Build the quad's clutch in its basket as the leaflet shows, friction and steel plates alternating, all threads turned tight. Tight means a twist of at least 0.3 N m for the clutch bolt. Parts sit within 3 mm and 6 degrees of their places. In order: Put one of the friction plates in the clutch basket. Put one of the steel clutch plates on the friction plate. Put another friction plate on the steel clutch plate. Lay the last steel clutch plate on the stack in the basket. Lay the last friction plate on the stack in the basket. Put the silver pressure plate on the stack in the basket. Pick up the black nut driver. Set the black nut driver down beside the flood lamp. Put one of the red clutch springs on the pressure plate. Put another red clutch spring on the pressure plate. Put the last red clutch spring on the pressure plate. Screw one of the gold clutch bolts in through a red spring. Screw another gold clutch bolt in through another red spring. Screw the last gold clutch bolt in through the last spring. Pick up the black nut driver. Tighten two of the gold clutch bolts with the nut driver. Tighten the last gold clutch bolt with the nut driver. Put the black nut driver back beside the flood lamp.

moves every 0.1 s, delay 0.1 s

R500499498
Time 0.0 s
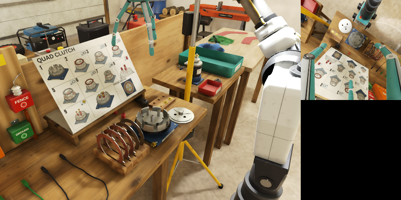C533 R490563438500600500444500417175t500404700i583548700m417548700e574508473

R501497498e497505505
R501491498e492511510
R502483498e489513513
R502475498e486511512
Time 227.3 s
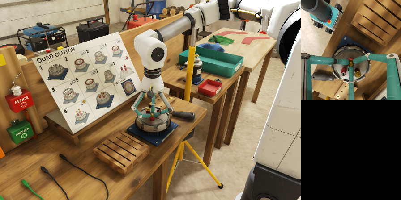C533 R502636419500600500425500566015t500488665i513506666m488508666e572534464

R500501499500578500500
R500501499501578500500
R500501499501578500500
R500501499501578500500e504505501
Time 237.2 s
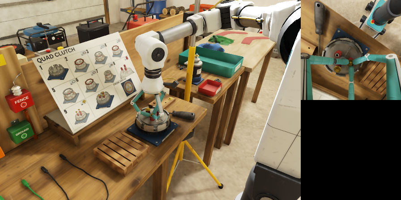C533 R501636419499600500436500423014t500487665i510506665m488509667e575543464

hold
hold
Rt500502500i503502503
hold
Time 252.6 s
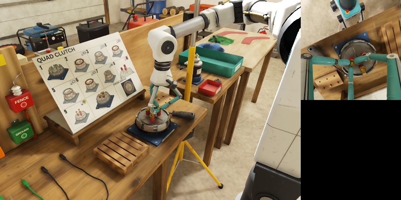C533 R509634428497600497400497500015t500491666i514508668m486508667e588538467

R499501498502500498500i488496494m511497495
R498503498504504497500t500505498i489496494m510497495
R497504498504524497500t500504498i490497494m509497495e487499499
R498502498502548498500t500504499i491497495m509497496e493500499
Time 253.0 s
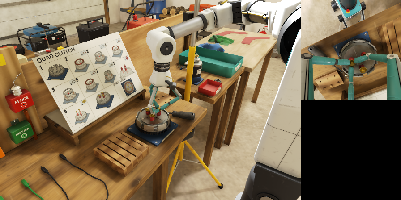C533 R509635428499600499400499502015t500491666i514508667m486508667e587538466

R498501499501567499500t500504499m508498496
R498501499500576500500
R498501499501580500500
R499501500501581500500t500503499i492498497
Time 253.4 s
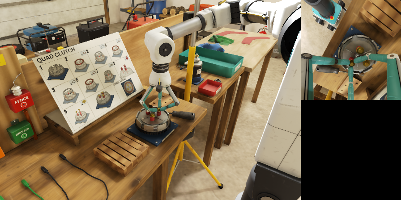C533 R509635428500600500431500572015t500490666i514508667m486508667e585539466

R499502500500582500500e503504500
R499502500500582500500
R500502501500582500500
R500501501500581500500
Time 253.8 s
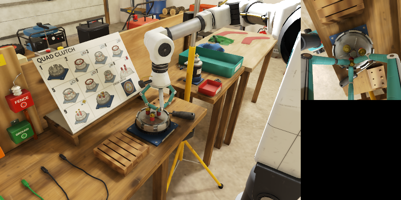C533 R508635427500600500501500600015t500490666i514508667m486508667e585540466

R501501501500581500500
R501502501500581499500e504505500
R502502500500582499500
R502502500500582499500
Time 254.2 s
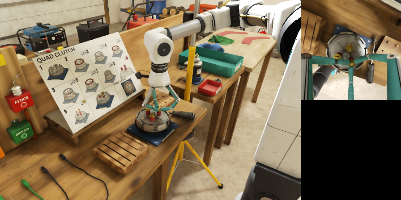C533 R508635428500600499577500563015t500490666i514508667m487508667e585542466

R502502500500582500500
R503502500500581500500
R503502499501581500500e505505500
R503502499500581499500m507497496
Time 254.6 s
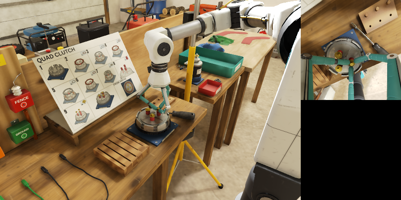C533 R508635428500600499598500481015t500490666i514508667m487508667e586543466

R503502498500581499500
R503502498500582500500
R503502497500582500500e504505499
R502502497500581500500
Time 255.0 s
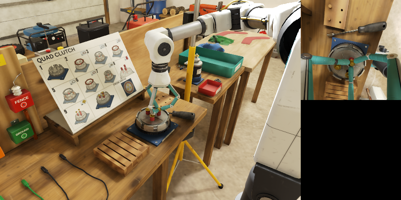C533 R508635428499600500538500407015t500490666i514508667m487508667e587545466

R502502497500581500500
R501502497500581500500
R501502497500581500500e503507499
R501502497500577500500
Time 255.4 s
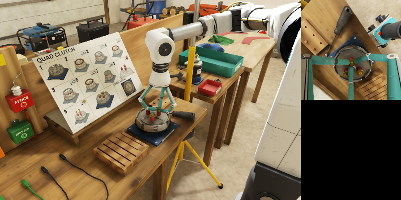C533 R508635428499600500453500412015t500490666i514508667m487508667e588547465

R500502497500557500500
R500502497500534500500
hold
hold
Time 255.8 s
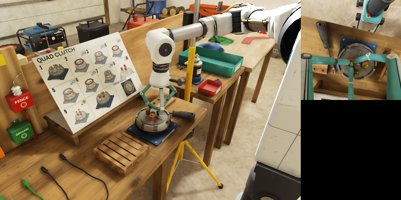C533 R509635428499600500417500444015t500490666i514508667m486508667e588548465

Rt500504498i493498498
hold
hold
R500499499
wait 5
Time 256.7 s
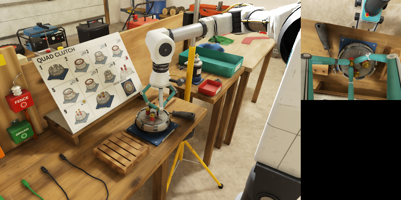C533 R509635428499600500416499445015t500490666i514508667m487508667e588548465

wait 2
R500500498500496500500t500503499i495499499m505498498
R499501497500489500500t500501500i499500500m501499500
R499502497500468500500t500499500i501500500m499500500
R499502498500446500500t500498500i502501500m499501500
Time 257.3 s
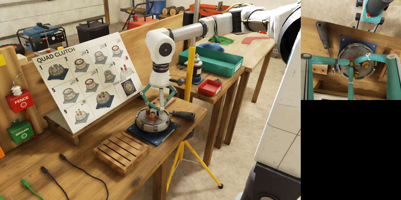C533 R509635428499600500423499437016t500489666i513508667m486508667e588548465

R499501498500429500500t500498500i503501500m498502500
R500501499500422500500t500497501i503502500m498502500e501494501
R500500498500419500500i501500500m499501500
R500500498500418500500t500498501m501499500
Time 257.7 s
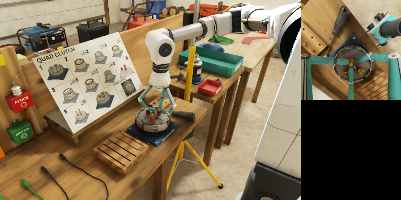C533 R508635428499600499491499400022t500486666i517510668m484510667e588547466

R500499498500418500500t500499500m501499500
R500499498500418500500e499493501
R500499498500418500500
R500499498500418500500
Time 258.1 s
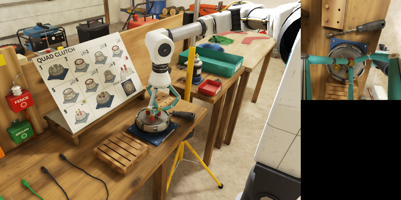C533 R508635428500600499563499423022t500485666i517509668m485509667e587546466

R500499498500418500500
R501499499500418500500
R501499499500418500500t500501500e500493501
R501499499500418500500
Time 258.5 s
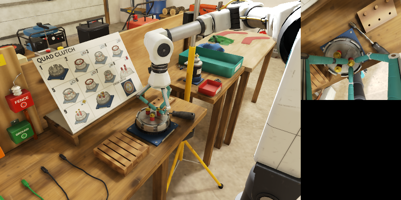C533 R508635428501600499600499501022t500485666i517509668m485509667e586544466

R500499498500418501500
R500499498500418501500
R501499498500418500500t500501500
R501499499500419500500e502494501
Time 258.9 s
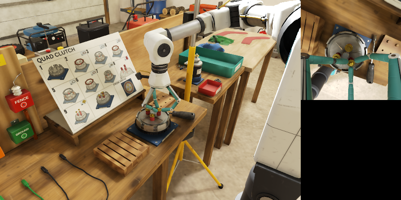C533 R508635428501600500553500585021t500486666i517509668m485509667e585542466

R500499499500419500500
R500499499500418500500
R500499499500418500500
R501500499500418500500e502493501
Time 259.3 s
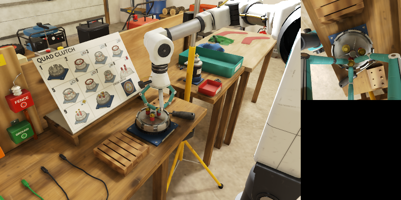C533 R508635428500600501468499595020t500486666i515510667m485509667e585540466

R500500498500418500500
R500501499500418500500
R500500499500418500500
R500500499500422500500t500498502i497499500m502499501
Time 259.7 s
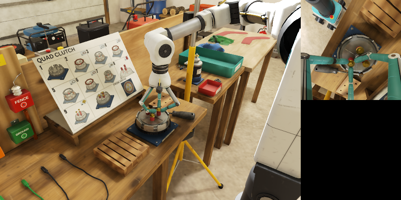C533 R508636428499600501406499535021t500486666i516509667m485509667e585538466

R500500499500443500500i495498500m504498501
R501501498500467499500t500499501
Rt500503499i500498500m501499499
Rt500506496i497497497m504498496
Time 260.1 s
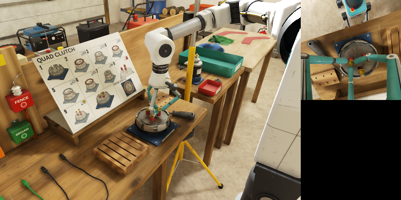C533 R508636428499600500401499486019t500484668i513509668m486508668e585538466

Ri496497496m505497496
R501499498500504500500t500504498
R500499498500523500500t500502500i497497499m503498499e501499500
R500500498500546500500i498499500
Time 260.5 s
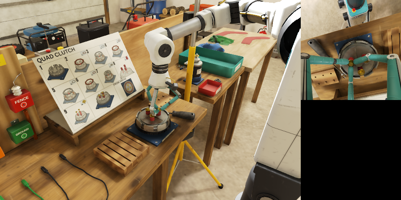C533 R508636428500600500400500490015t500487666i512508665m488507666e585538466

R500501498501564500500
R500501498501573500500i497499499
R500501498501577500500
R500501498500578500500e503504500
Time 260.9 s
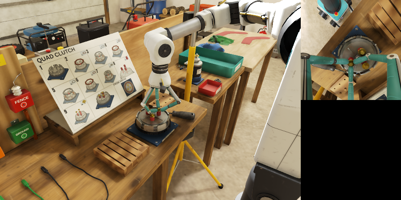C533 R508635428500600501419500558015t500487666i512508666m488507666e584539466

R500501499500578500500
R500501499500578500500
R500501499500578500500
R500501499500578500500
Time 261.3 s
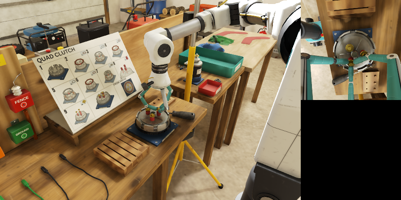C533 R508635428501600500489500599015t500487666i512507666m488507666e585540466

R500501499501578500500i496500499m502498500e504505500
R501501499501578500500
R501501499501578500500
R501501499500578500500
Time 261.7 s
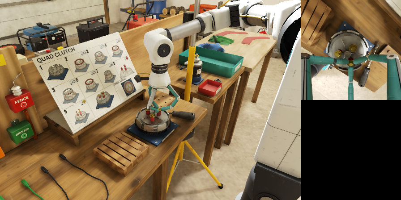C533 R508635428501600500566500575015t500487666i512508666m487507666e585542466

R501501499500578500500e505505500
R501501499500578500500
R501501499500578500500
R501501499500578500500
